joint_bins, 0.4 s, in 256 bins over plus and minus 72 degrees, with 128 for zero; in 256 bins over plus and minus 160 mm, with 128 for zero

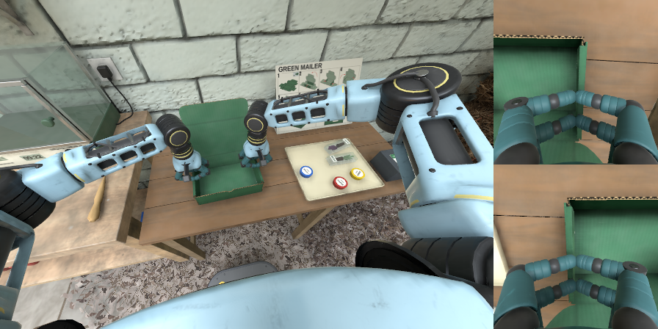R joints 101 30 -119 95 98 -66 -31, 482 -123 81, 0 0 -100, -3 100 0, 0, tips 19 -6 109, 19 6 109, -19 6 109, -19 -6 109. L joints 76 33 -88 96 78 -85 -25, 473 102 80, 0 0 -100, -3 100 0, 0, tips 19 6 109, 19 -7 109, -19 -7 109, -19 6 109. Torso joints 702. Base. Head -12 54. Camera 126 -15 592, 57 -12 -81, -21 -98 0

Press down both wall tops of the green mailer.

125 127 127 126 126 130 128 0 128 128 128 128 128 128 128 128 128 128 128 128 125 127 127 126 126 131 127 0 128 128 128 128 128 128 128 128 128 128 128 128 128 128 128 128 128 128
